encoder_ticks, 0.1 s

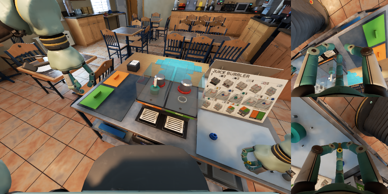R joints 85 110 -107 135 -130 88 103, 196 -477 83, 1 0 -100, 21 98 0, 9, tips 0 -12 146, 11 6 146, -11 7 146. L joints 114 51 -83 112 -117 136 83, 408 252 365, 1 0 -100, 37 93 0, 30, tips 0 23 147, 20 -11 147, -20 -12 147. Torso joints 360. Base. Camera 104 -1 616, 70 0 -72, 0 -100 0
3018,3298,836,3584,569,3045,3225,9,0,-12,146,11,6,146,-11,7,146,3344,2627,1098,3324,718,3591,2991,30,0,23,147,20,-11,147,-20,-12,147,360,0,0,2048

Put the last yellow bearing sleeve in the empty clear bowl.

3046,3289,974,3610,612,3216,3174,0,0,-2,141,-1,-1,139,2,-1,138,3343,2626,1098,3323,717,3590,2992,30,0,23,147,20,-12,147,-20,-11,147,361,0,0,2048
